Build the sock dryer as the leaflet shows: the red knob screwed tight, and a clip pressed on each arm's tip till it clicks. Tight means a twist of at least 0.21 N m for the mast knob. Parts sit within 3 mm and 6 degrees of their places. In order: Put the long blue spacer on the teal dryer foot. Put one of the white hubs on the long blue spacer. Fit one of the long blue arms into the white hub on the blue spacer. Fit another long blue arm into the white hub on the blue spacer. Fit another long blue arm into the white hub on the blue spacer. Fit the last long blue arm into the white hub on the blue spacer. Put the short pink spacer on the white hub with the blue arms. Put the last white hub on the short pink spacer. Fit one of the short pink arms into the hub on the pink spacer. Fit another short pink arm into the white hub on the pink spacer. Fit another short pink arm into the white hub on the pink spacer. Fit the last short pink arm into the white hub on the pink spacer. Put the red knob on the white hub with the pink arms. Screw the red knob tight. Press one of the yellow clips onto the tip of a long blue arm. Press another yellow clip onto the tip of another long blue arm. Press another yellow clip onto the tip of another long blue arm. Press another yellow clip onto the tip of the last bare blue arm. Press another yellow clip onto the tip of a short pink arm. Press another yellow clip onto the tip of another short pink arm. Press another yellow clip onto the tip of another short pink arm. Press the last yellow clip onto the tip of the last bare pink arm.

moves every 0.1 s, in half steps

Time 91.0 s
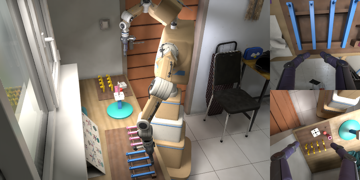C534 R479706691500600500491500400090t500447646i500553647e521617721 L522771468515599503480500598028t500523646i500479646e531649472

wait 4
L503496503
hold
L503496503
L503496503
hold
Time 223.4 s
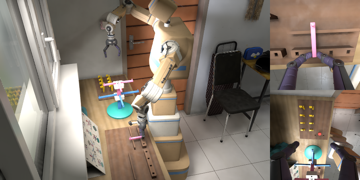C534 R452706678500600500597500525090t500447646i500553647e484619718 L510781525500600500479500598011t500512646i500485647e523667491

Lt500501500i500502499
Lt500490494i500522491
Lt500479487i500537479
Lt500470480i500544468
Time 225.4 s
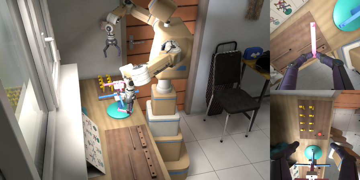C534 R452706678500600500597500525090t500447646i500553647e484619718 L489738543498600499535501594005t500509644i500488646e508646497

L440416576499550501500e433428571
L442420578500548500500e442422576
L445424584500548500500e451418581
L448428590500548500500
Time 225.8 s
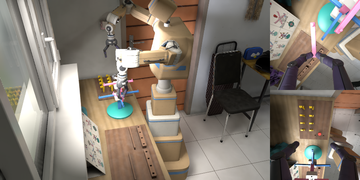C534 R452706678500600500597500525090t500447646i500553647e484619718 L477722560497600499565502576005t500509644i500488646e496630513

L452434591499546501500
L456438596500544503500
L460444606501542501500
L466454611501540501500e480462606
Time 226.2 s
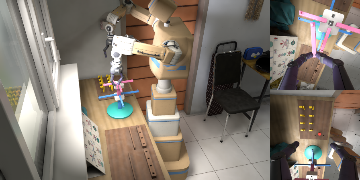C534 R452706678500600500597500525090t500447646i500553647e484619718 L468710581496600500585503552005t500509644i500488646e489621531

L473468616501536501500e487464613
L484484619501532501500e491482614
L497506609501526501500
L509526592501520501500
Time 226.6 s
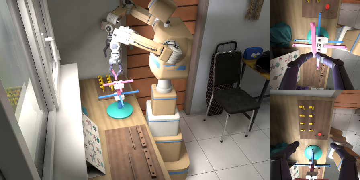C534 R452706679500600500597500525090t500447646i500553647e485619718 L465709605496600501595503532005t500509644i500488646e488617555

L515534564503514503500
L517532534503508503500
L514524514501504501500
hold
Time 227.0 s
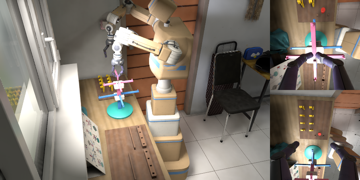C534 R452706678500600500597500525090t500447646i500553647e485619718 L467715612496600501596504527005t500509644i500488646e486621564

hold
hold
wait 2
L503498494
hold
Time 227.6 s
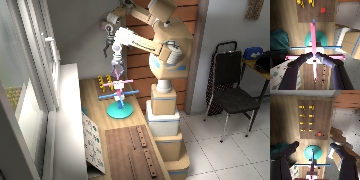C534 R452706678500600500597500525090t500447646i500553647e485619719 L467715612496600502596504527005t500509644i500488646e486622564

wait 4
L503498497
hold
hold
hold
L503502497
L501506496501500499500
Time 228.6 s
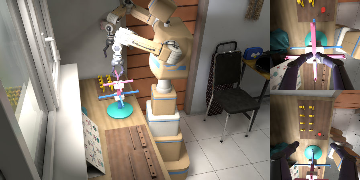C534 R452706678500600500597500525090t500447646i500553647e485619719 L467716611496600502596504527005t500509644i500488646e486622563

L500508494
L500510494
L503510497
L503510497
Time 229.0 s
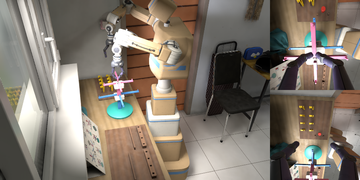C534 R452706678500600500597500525090t500447646i500553647e485619719 L467718611496600502596503527005t500509644i500488646e486624563

L503508497
L503508497
L503510497
L501510499
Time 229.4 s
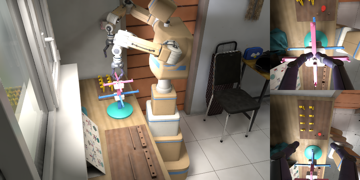C534 R452706678500600500597500525090t500447646i500553647e485619719 L467721611496600502596503527005t500509644i500488646e485625563

L501510499500498500500
L503508497
L503508497
L503508497
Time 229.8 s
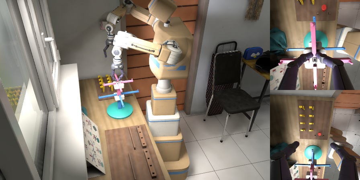C534 R452706678500600500597500525090t500447646i500553647e485619719 L467723611496600502596503528005t500509644i500488646e485627564

hold
L503500497
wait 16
Lt500473483i500543468
hold
L500500497
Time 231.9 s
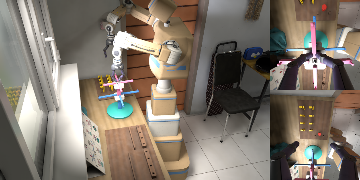C534 R452706678500600500597500525090t500447646i500553647e485619718 L467724611496600502596503528005t500509644i500488646e485627564

hold
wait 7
L501498496t500483491i500529484
Lt500497499i500506498
L503496497t500502500i500499500
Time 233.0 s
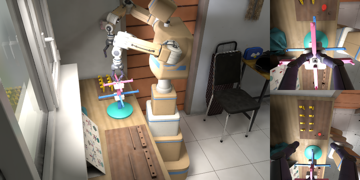C534 R452706678500600500597500525090t500447646i500553647e485619718 L467724611496600502596503528006t500510645i500488646e485627564

Lt500503500i500496500
Lt500507500i500493500
L503494497t500510501i500492500
L503482497t500508501i500494500
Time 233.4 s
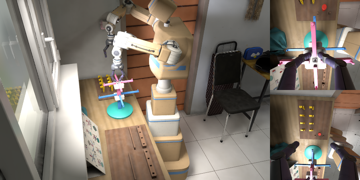C534 R452706678500600500597500525090t500447646i500553647e485619718 L467723611496600502596503528020t500518645i500481646e485627564

L503466497t500504501
L504450493500494500500i500499501
L506440483500486500500
L508444459500462497500
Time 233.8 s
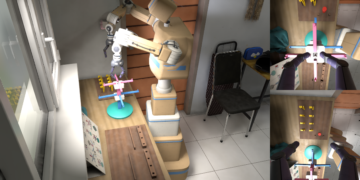C534 R452706679500600500597500525090t500447646i500553647e485619719 L467715609496600502595503532028t500522646i500478647e486621561

L509450435499440496500
L511464422499438493500
L512476421497448494500
L511486439499466496500
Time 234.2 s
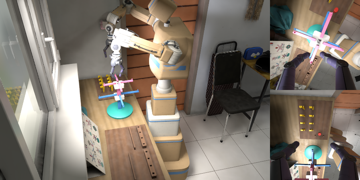C534 R452706678500600500597500525090t500447646i500553647e485619719 L468707595499600501575500566028t500522646i500478647e487618547

L509492458499480499500
L506496480
L504498493500498500500
hold
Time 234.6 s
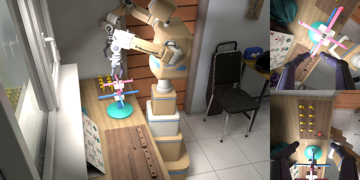C534 R452706678500600500597500525090t500447646i500553647e485619719 L469706590499600500568500573028t500522646i500478647e488618542

hold
B500500501
B500500506
B499500515
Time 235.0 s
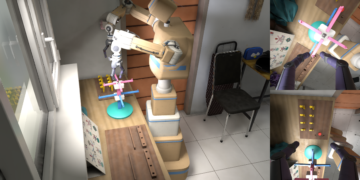C534 R451706677500600500597500526090t500447646i500553647e484619718 L470706589500600500568500574028t500522646i500478647e489618542

B498499526
B497499536
B496499546
B496499556
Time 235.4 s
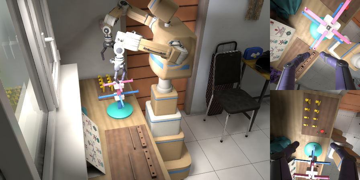C534 R447706666500600500593500537090t500447646i500553647e476619711 L476706580500600500559500581028t500522646i500478647e498618536

B495498565
B494498572
B494498576
B494498581
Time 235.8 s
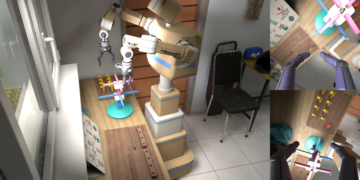C534 R443706643500600500583500555090t500447646i500553647e463619694 L489706565499600500541500591028t500522646i500478647e519618527

B494498583
B494498583
B494498583
B494498578
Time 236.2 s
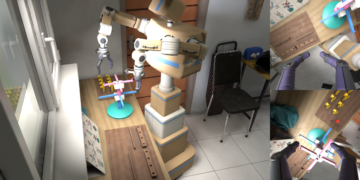C534 R445706616500600500568500574090t500447646i500553647e451619670 L507706551499600500518500598028t500522646i500478647e546618522

B494498574
B494498569
B495498563
B496499553
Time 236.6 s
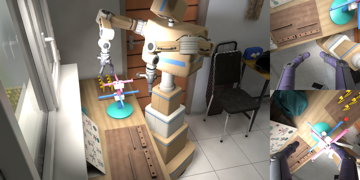C534 R450706596500600500552500585090t500447646i500553647e446619649 L524706544499600500498500600028t500522646i500478647e569618523

B497499545
B497499535
B498499524
B499500512
